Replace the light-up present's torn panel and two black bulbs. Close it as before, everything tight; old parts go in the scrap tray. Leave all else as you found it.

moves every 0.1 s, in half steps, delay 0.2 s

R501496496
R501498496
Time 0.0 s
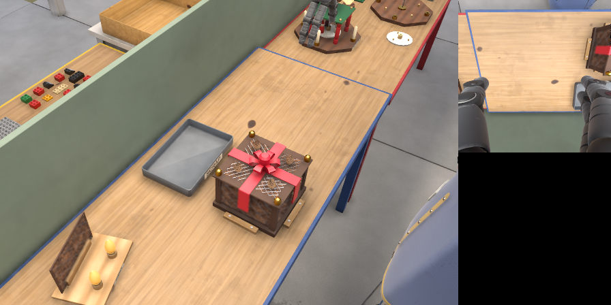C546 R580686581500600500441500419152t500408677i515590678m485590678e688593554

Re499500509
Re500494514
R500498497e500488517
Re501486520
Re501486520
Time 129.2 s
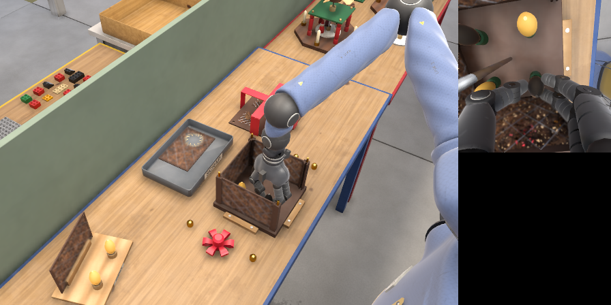C546 R536767467500600500573500432019t500479676i515520678m485520678e620637517

R501494496502436501500t500506498e503496500
R501494496502434501500t500507497i500494498m500493498
R501496496500434500500t500508497i500493498
R500496497500438500500t500509497e503496500
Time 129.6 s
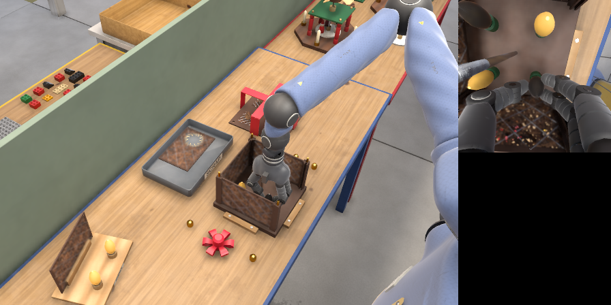C546 R536766467500600500590500457019t500479676i515520678m485520678e620637517

R500492497500460500500m500493497
R500488497
hold
hold
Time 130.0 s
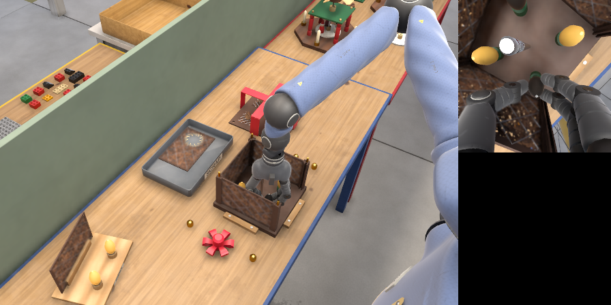C546 R536766466500600500600500497018t500479676i515519678m485520678e619635517

hold
Rt500504499i500497499m500496499
Rt500501500i500501500m500500501
Rt500499500i500502500m500502500
Rt500497500i500503500m500502500
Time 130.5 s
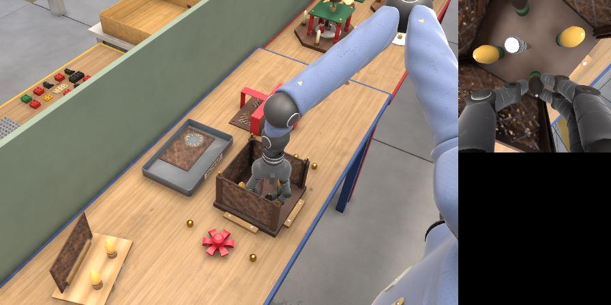C546 R536766466500600500600500498019t500479677i515520678m485520678e619635517

Rt500496500i500503500m500503499
R501498498500504500500
R501502498500526500500t500499500i500502500
R500506497500552500500
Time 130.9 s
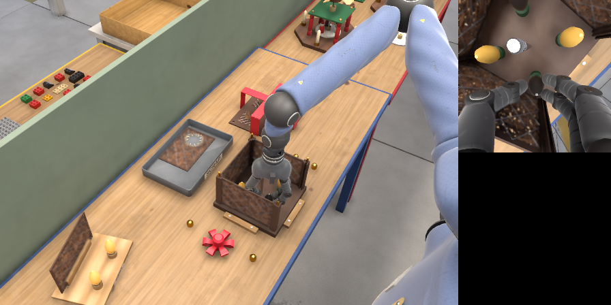C546 R536765466500600500600500497025t500476677i515523678m485523679e619635517

R500504497500564500500e505510503
R501500498500566500500
R501498498501566498500
R501498498501562498500
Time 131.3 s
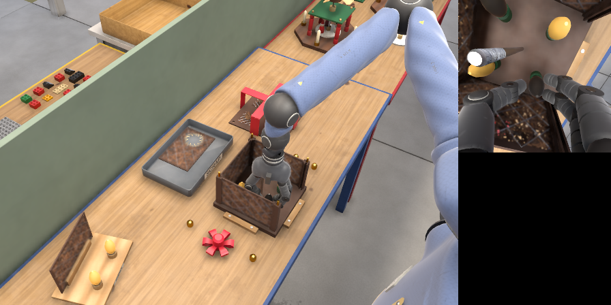C546 R535766467500600500592500462028t500474677i515525678m485524678e620636517

R501498498500540500500
hold
hold
R500496497
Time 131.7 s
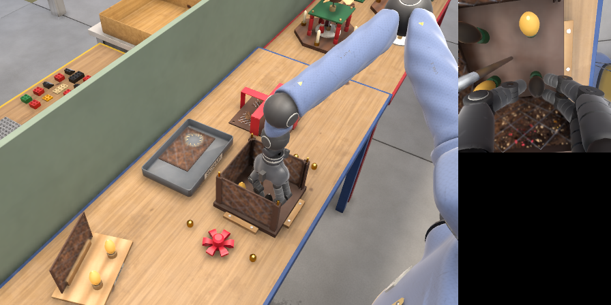C546 R536767467500600500573500431028t500474677i515525678m485524678e621638518

Rt500505500i500495500m500496500
Rt500506500i500494500m500495500
Rt500506500i500494500m500495500
Rt500501500i500499500m500495500
Rt500504498i500496498m500497499
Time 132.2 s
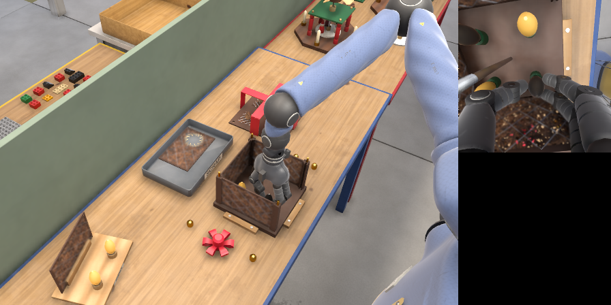C546 R536767467500600500573500431022t500478677i515522679m485522678e621638518

Rt500508497i500493497m500495498
R500498497500496500500e501494498
R500496497502474501500e500494497
R501496496502448501500
R501496496500436500500
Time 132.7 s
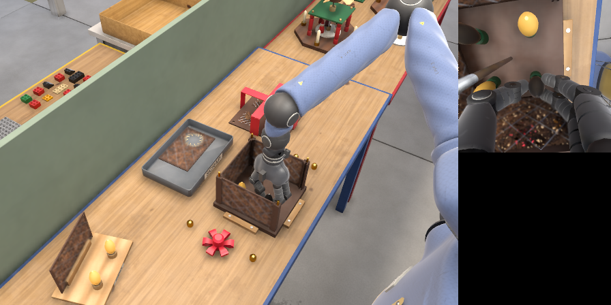C546 R536767467500600500578500437019t500479677i515521678m485520678e620637517

R501496496500432500500t500508497m500495498e498498499
R501496496500432500500t500509497i500493498m500494498
R501494496500438500500t500510496i500492498
R501492496500462500500e506494499
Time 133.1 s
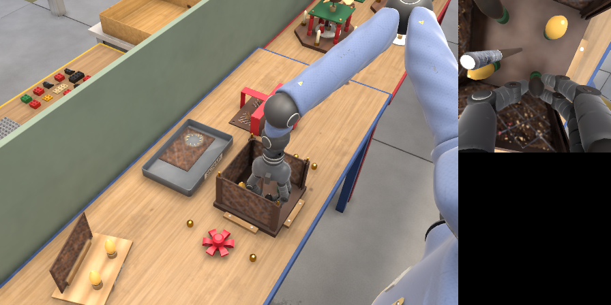C546 R536766467500600500598500481019t500479677i515520678m485520678e619636517

R500490497
R500492497t500508497i500493498
Rt500506498i500494498m500496498
hold
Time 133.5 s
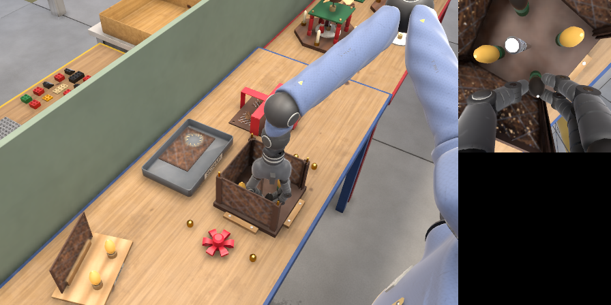C546 R536765466500600500600500498018t500480676i515521678m485520678e620634517

hold
R501474498
R500448497
R500418497
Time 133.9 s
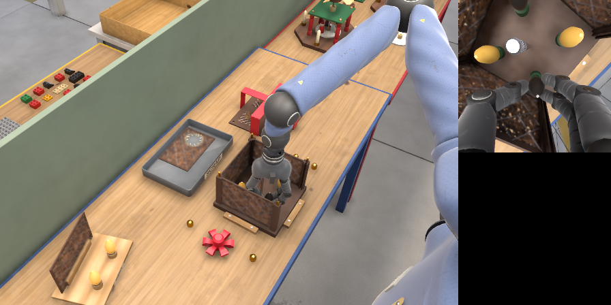C546 R536764467500600500600500497019t500479676i515521678m485520678e620634516

R501402496t500507498i500493498m500495499e533452484
R500392497t500508497m500494498e535444481
R498388499t500509497i500492497m500493498e534446480
R492390504e533454481
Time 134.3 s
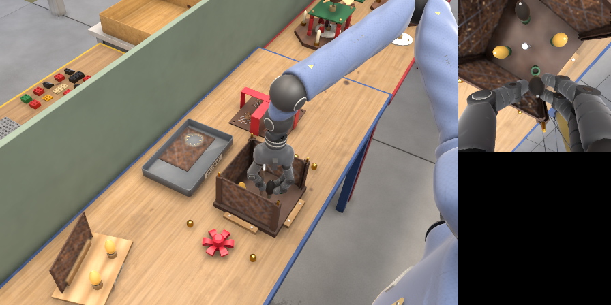C546 R536748466500600500600500497019t500479677i515521678m485520678e625627514

R485400514497502498500e529460484
R462432540491508499500e512486494
R439468565486512500500e494510505
R426494580483514500500e479524512
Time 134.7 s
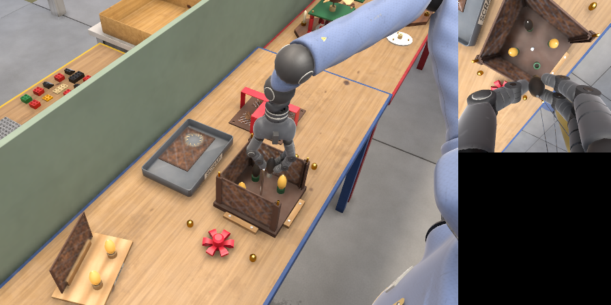C546 R532725470500600497600500495018t500479676i515520678m485520678e632615510

R423502581483516503500e472528512
R426504577485516504500e472528512
R427506579485516504500e464526509
R429512577485514504500
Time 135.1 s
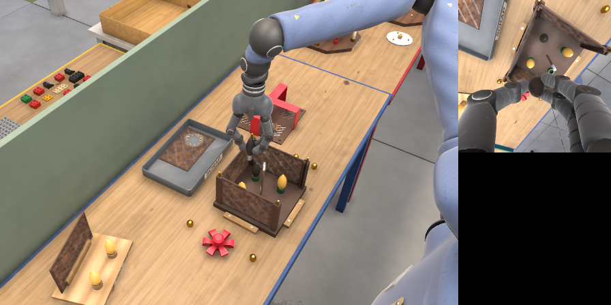C546 R518725485498599485599499485018t500479676i515520678m485520678e627619511

R429522577487514505500
R433536575487514505500
R436546573487516505500
R439556569488514506500e450552511
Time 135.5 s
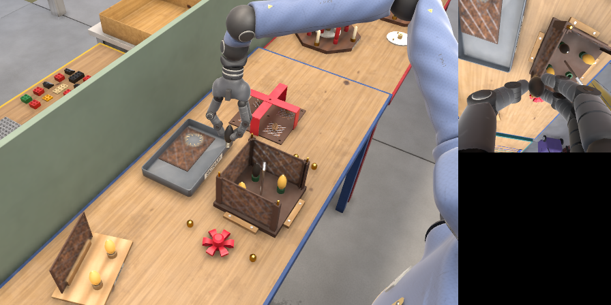C546 R503728502494596474597499475018t500479676i515520678m485520678e618624513

R439558565488514506500e447554509
R439562565488514506500e441560507
R441564563490514507500e442564506
R439564565489514509500
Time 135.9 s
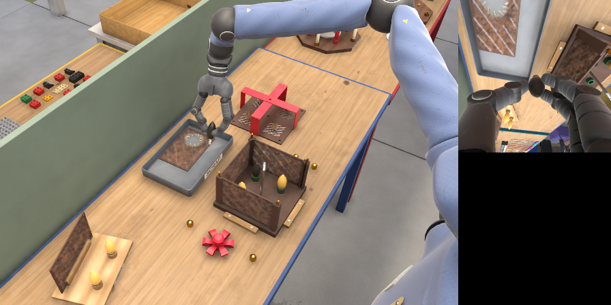C546 R489739516488593464594499466018t500479676i515520678m485520678e606634514

R439562565489514509500
R445560561490512507500
R448556556491512506500
R458544542494510505500
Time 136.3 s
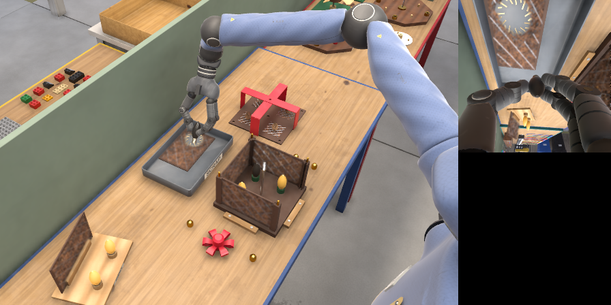C546 R476752531480588457590499457018t500479676i515520678m485520678e593646515

R472530526497508505500
R486514512
hold
hold
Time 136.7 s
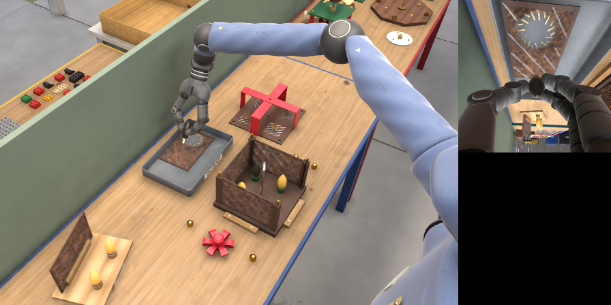C546 R468761539475585453588499452018t500479676i515520678m485520678e581658512

hold
hold
hold
hold
R501498496
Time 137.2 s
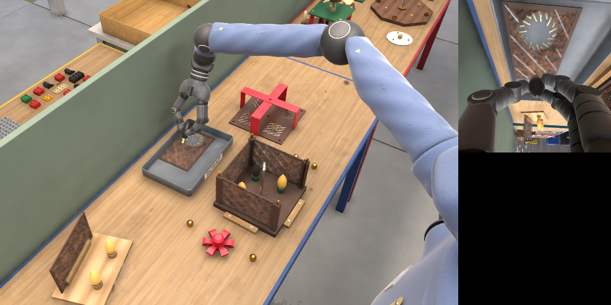C546 R468761539475585454588500452018t500479676i515520678m485520678e581658513

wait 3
R502516497
R503534500
R504546501
R504546501
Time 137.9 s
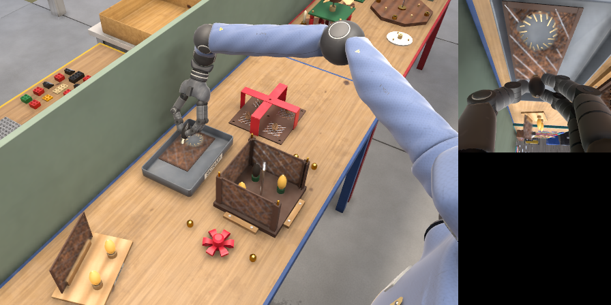C546 R468763539475585454588500452018t500479676i515520678m485520678e581659513

R503538502
R503528502
R506522502
R504522501
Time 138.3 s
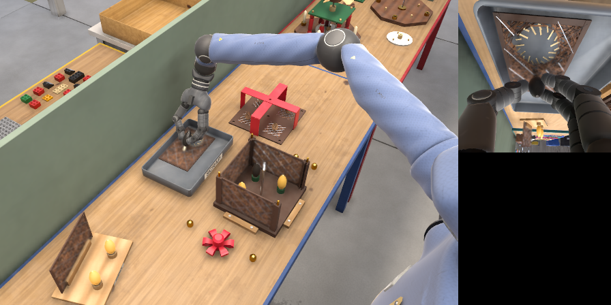C546 R468773541475585454588500452018t500480676i515520678m485520677e580665513

R503516500
Rt500508497i500495498m500494498
Rt500507498i500496499m500495499
R502496497m500494498
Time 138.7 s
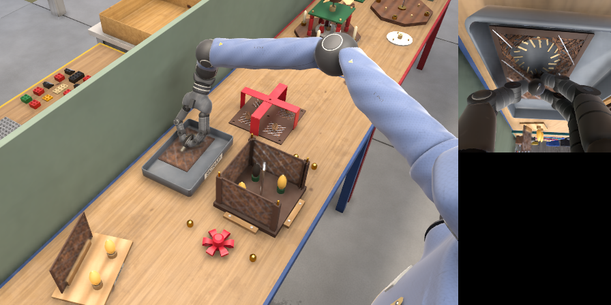C546 R469777541475585454588500452018t500479677i515520678m485521678e579667513

hold
hold
Rt500503499i500497499m500497500
Rt500501500i500499500m500501500
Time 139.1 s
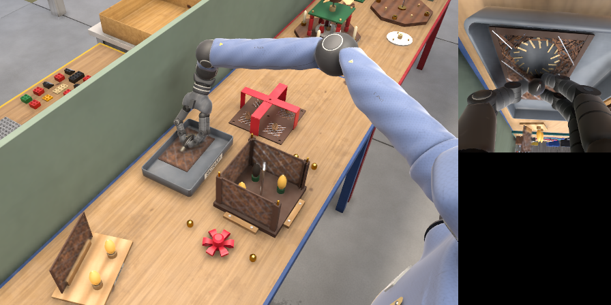C546 R469777541475585454588500452019t500479677i515520678m485521678e579667513

Rt500499500i500501500m500502500
Rt500497500i500503500m500503500
Rt500496500i500504500m500504500
R501494496t500491500i500509500m500508500
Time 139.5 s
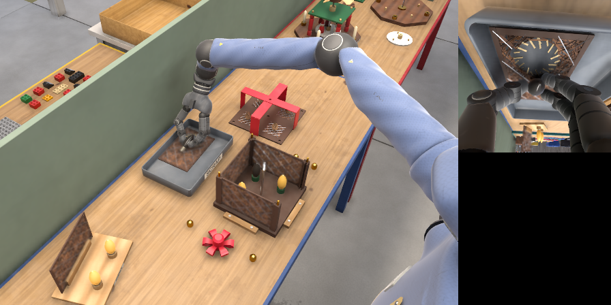C546 R469777541475585454588500452021t500478677i515521678m485522678e579667513

R501474496i500510500m500505500
R499452492i500506500
R489440468503504500500i500501500
R477442439507508497500
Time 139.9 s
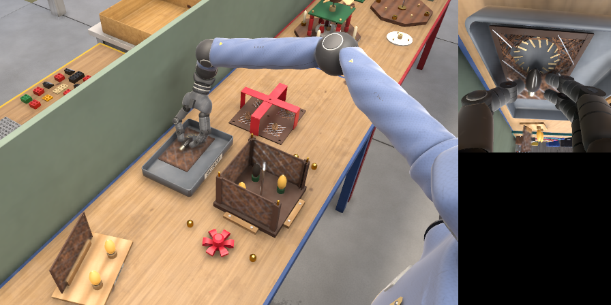C546 R469776541475585454588500452036t500470677i515529678m485529678e580666513

R468458416509512494500
R460476401510514493500
R458488397511514491500
R458488397511514491500e481490492
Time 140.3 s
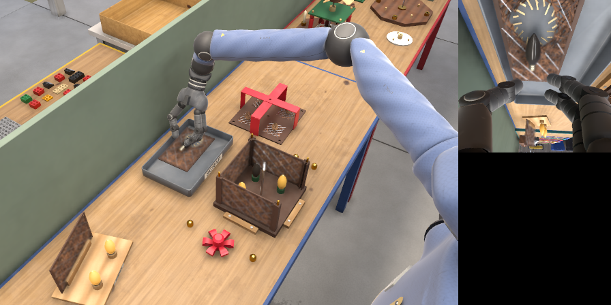C546 R465765531474587459585501447039t500468677i515530678m485529678e586660515

R458486397510514493500e472488488
R461486396510514493500
R459488398509514491500
R458488400509514491500
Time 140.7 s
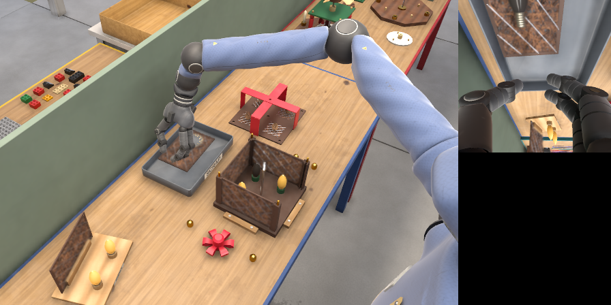C546 R455763507476592470578500437039t500468677i515530678m485529678e582657513

R458488397510514490500
R458486397510514490500e429484462
R458486397510514490500
R459488398510514490500
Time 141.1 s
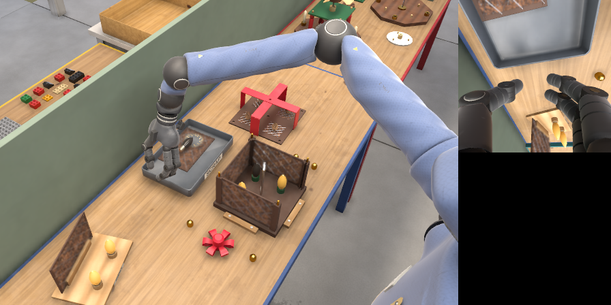C546 R447761489479595478572500430039t500468677i515530678m485529678e573655508

R459490398510514490500
R459488398510514490500
R457488398508514489500e411488432
R458488397508514489500e409486424
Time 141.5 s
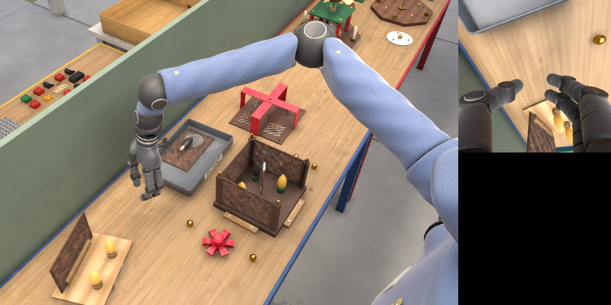C546 R439759468484598487564500423039t500468677i515530678m485529678e557652499

R458488400508514489500e410486417
R460488401508514489500e410472405
R459488402508514489500e413468397
R461488409507512490500e423462394
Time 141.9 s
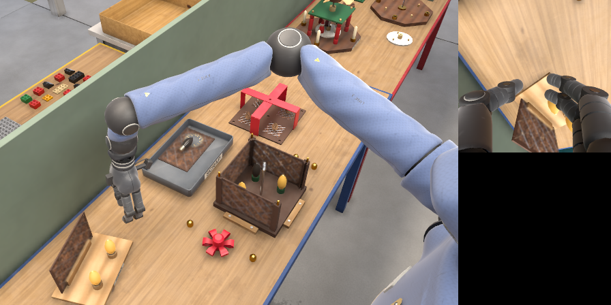C546 R430758447492599494555500417039t500468677i515530678m485529678e539648483

R472492429506510492500e442476415
R481490455503508495500e460490442
R492496477
hold
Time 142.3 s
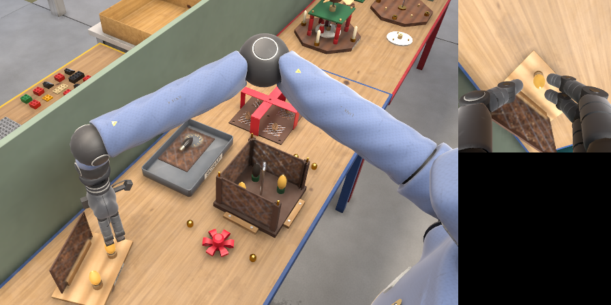C546 R422756428499600500547500412039t500468677i515530678m485529678e524640463

hold
hold
R501516496
R498536496
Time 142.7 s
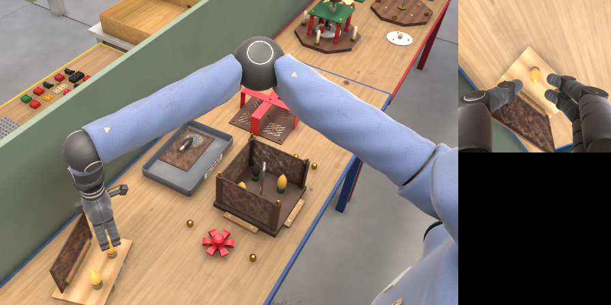C546 R421756426500600500546500411039t500468677i515530678m485529678e522640460

R500552497
R498552499
R501546498
R501536498
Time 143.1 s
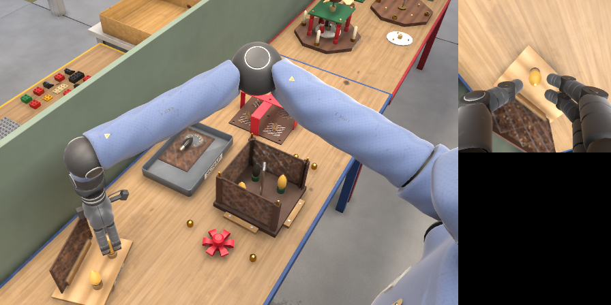C546 R421762426500600500546500411039t500468677i515530678m485529678e520644460

R501520498
R500504497
hold
hold
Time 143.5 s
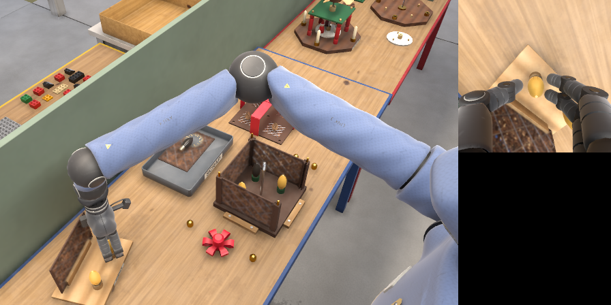C546 R421770426500600500546500411039t500468677i515530678m485529678e519649460

Rt500510500i500491500m500492500
Rt500513500i500487500m500488500
Rt500506500i500496500m500496500
Rt500505498i500496499m500496499
Rt500507497i500495498m500495498
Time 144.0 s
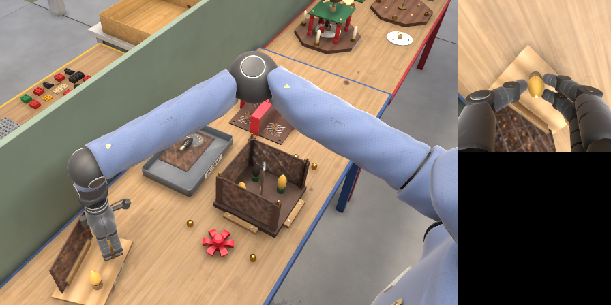C546 R420770426500600500546500411021t500478677i515521679m485521678e519649460

Rt500510496i500492497m500492497
R502486497
R502464497i500493498m500492498
R507436500500498500500e506462495
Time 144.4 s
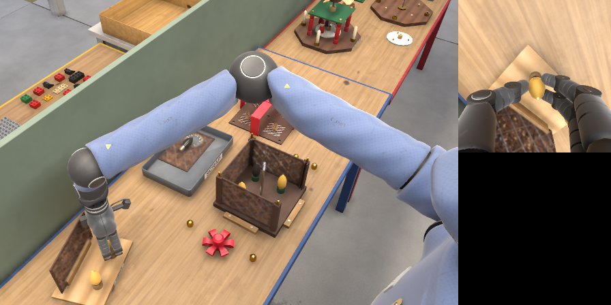C546 R421770426500600500546500411018t500480676i515520678m485520677e519649461

R518416503501494498500m500493498
R541418512500488500500
R570438522500482500500
R592454533500478500500
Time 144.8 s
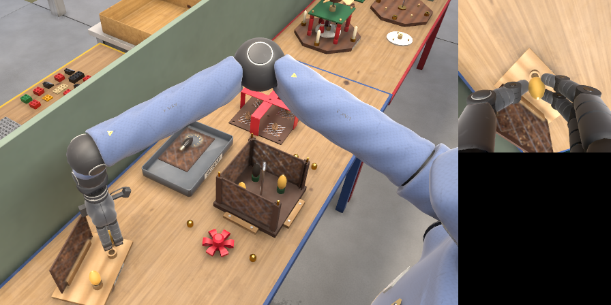C546 R425755427500600500550501413018t500480676i515520678m485520678e525638463

R597464532500474497500
R600464532500472497500e576458559
R599466530500474497500e578460555
R600464532500474497500e581466555
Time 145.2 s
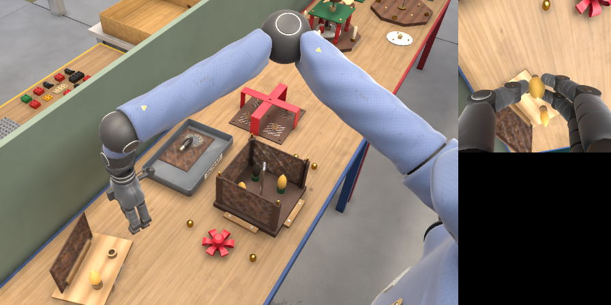C546 R444747434499600501564501424018t500480676i515520678m485520678e541628477

R600466532500474497500e581472552
R597466532500474497500e584468547
R597466532500474497500
R599464533500472497500
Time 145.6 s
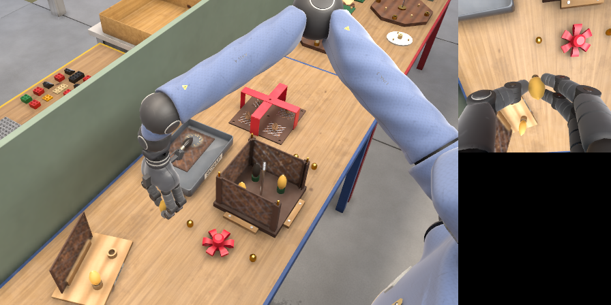C546 R465740442499600500578501437018t500480676i515520678m485520678e559620488

R600466532500472497500
R599466530498474499500
R597466532498474499500e597478532
R597466532501474498500
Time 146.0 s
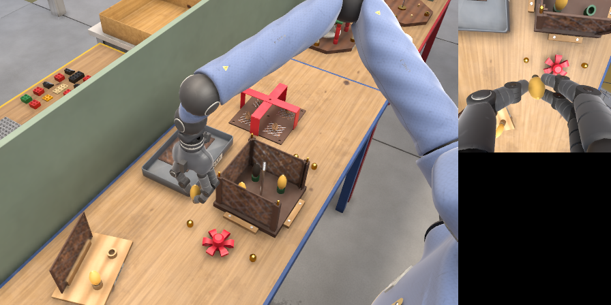C546 R484734448499600500588501452018t500480676i515520678m485520678e574616495

R599468530501474498500
R600474532500474497500
R603480534500472497500e606500526
R603488534500472497500e606502523
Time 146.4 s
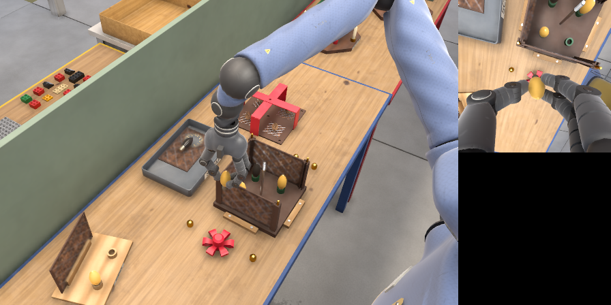C546 R505727455499600500595501469018t500480676i515520678m485520678e596612502

R602494533501472498500e609510523
R592514529501476498500e593526524
R579542524501480498500e572542526
R553574515500486497500e538550527
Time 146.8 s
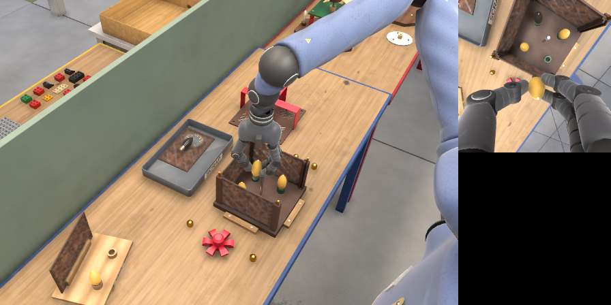C546 R526726463499600500599501489018t500480676i515520678m485520678e620612507

R523596506e497554525
R504602498e474558523
R499598494e472556522
R501582496e480550518
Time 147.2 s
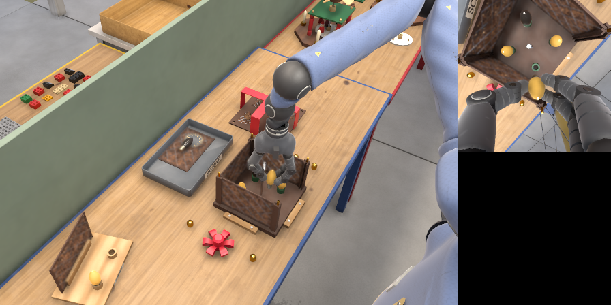C546 R535743466500600500600500498018t500480676i515520678m485520678e628621512

R502558497e488538514
R502532497e499522509
R502512497e502512504
R500500497e505508503
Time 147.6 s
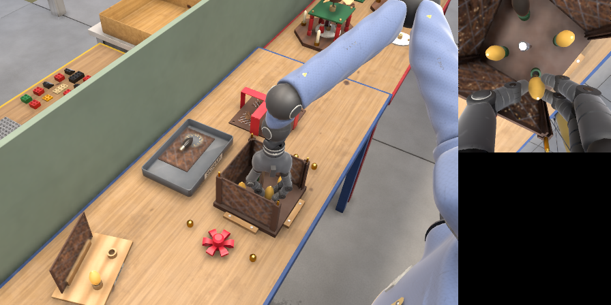C546 R536759466500600500600500497018t500480676i515520678m485520678e622631515

hold
hold
hold
hold
R501502498
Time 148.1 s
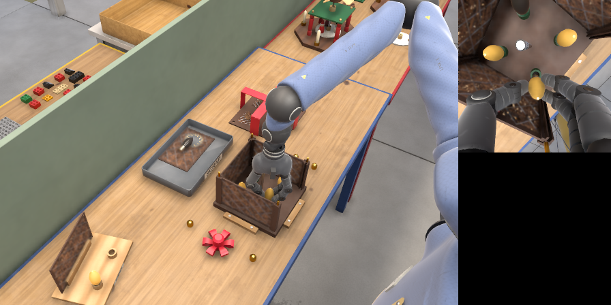C546 R535760466500600500600500497018t500480676i515520678m485520678e621632516

R501506498
R502508497
R502508497
R502510497
R501510498
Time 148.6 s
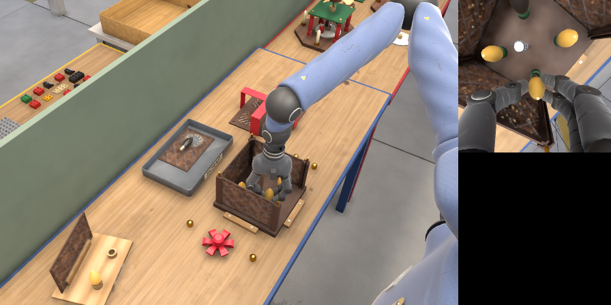C546 R536761466500600500600500497018t500480676i515520678m485520678e621633516

R501510498
R500508497
R500508497t500507498m500492497
R501510496
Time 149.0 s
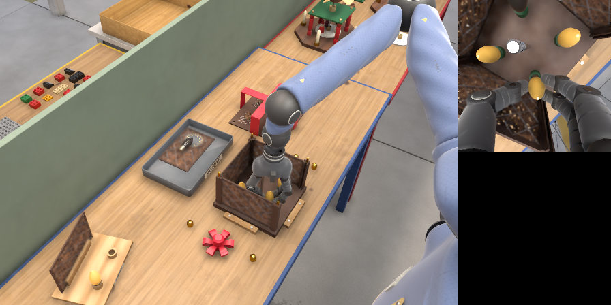C546 R536764467500600500600500497018t500480676i515520678m485520678e620635517

R501510496
R501508498
R501504498
hold
